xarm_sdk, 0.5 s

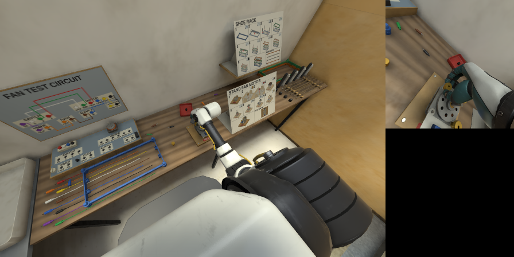R 488 -302 893, 0 0 -100, 99 11 0, 15, tips 15 32 123, 24 62 125, 6 62 125, -10 42 57, -22 41 52. Base. Head -29 55. Camera 54 -37 1553, 50 -28 -82, -49 -87 0
arm.set_servo_cartesian([487.6, -301.6, 893.2, -179.8, -0.2, 96.3])
arm.set_gripper_position(134)
arm.move_thumb(15.0, 31.9, 123.4)
arm.move_index(23.8, 62.2, 125.0)
arm.move_middle(6.5, 61.9, 125.3)
arm.move_ring(-9.7, 41.6, 57.0)
arm.move_little(-21.8, 41.3, 51.6)
base.move(0.0, 0.0, 0.0)
head.move(-29.1, 54.9)

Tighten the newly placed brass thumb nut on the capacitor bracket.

arm.set_servo_cartesian([487.4, -302.5, 892.8, -179.5, -0.1, 143.1])
arm.set_gripper_position(193)
arm.move_thumb(15.0, 28.9, 123.4)
arm.move_index(23.8, 65.2, 125.0)
arm.move_middle(6.4, 66.9, 125.4)
arm.move_ring(-9.8, 41.0, 57.4)
arm.move_little(-21.2, 40.8, 51.8)
